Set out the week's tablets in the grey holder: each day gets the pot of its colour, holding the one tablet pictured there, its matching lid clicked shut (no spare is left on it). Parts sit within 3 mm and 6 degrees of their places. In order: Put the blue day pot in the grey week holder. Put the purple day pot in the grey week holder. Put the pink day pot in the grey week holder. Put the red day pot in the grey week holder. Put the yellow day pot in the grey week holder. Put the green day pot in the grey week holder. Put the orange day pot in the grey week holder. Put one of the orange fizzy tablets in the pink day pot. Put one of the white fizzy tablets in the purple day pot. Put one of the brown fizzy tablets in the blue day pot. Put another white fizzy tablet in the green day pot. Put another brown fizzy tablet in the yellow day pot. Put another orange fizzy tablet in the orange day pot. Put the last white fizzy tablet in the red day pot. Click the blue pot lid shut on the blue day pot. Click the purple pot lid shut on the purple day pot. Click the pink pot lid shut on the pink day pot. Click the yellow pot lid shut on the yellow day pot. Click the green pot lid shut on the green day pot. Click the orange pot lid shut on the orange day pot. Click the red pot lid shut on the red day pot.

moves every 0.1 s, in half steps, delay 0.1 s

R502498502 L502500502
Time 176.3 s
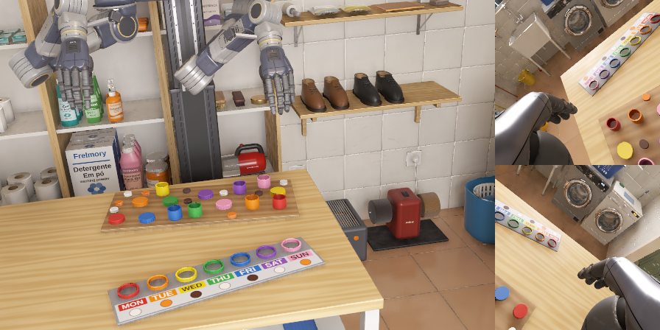C524 R398594573500600500515500401096t515488623i521606624m504606625r487607622l472604602e342587637 L509611595500600500485500599096t515512623i521394624m504394625r487393622l472396602e455604652

L502498502
L504492501498500502500
L507484495494498501500e509502493
L509474491490496503500e516508490
L512466488485494504500e522508487
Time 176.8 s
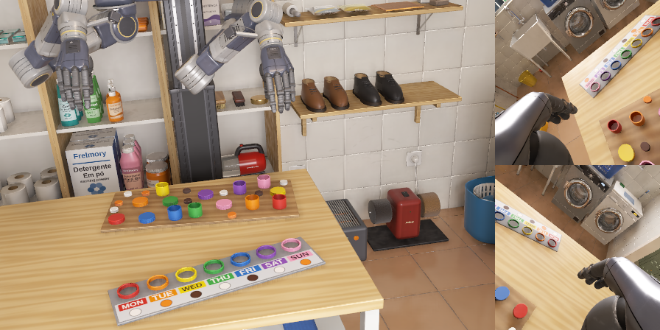C524 R398594573500600500515500401096t515488623i521606624m504606625r487607622l472604602e342587637 L510610594500600498485502599096t515512623i521394624m504394625r487393622l472396602e456604651

L512456484481492503500e527506484
L513446482479492505500e533508481
L513438480477494507500e540508477
L511432481475494506500e548506477
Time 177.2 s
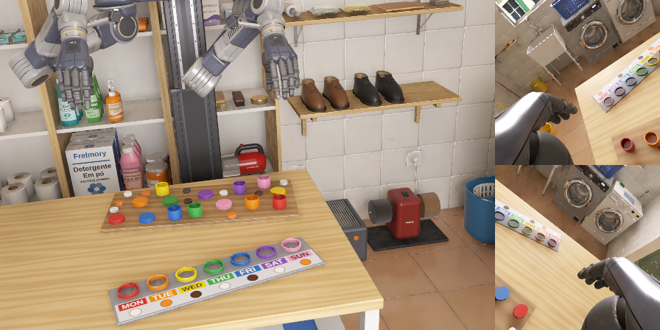C524 R398594573500600500515500401096t515488623i521606624m504606625r487607622l472604602e342587637 L512600589497599485479514597096t515512623i521394624m504394625r487393622l472396602e461605648

L509428483473496506500e552510477
L504426486473498506500e558512478
L499426492475500506500e566512479
L493430495477502505500e571512482
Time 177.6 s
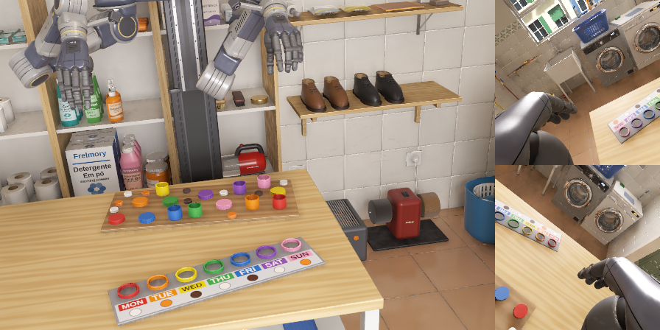C524 R398594573500600500515500401096t515488623i521606624m504606625r487607622l472604602e342587637 L513585584494594467476531592096t515512623i521394624m504394625r487393622l472396602e473607643

L484438498479506505500e575514487
L477448503483508506500e578512489
L471462508489510505500e584512494
L468474512493512503500e587510500
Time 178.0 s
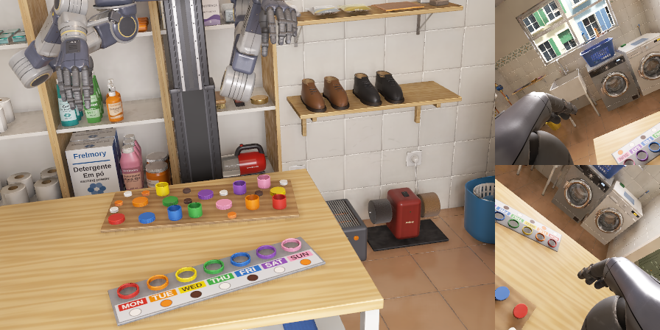C524 R398594573500600500515500401096t515488623i521606624m504606625r487607622l472604602e342587637 L509571583489588453477544587096t515512623i521394624m504394625r487393622l472396602e489610639

L474482512496512499500e592506503
L488480510495510493500e598498506
L503476508492506487500e603490511
L511476508490506482500e607484517
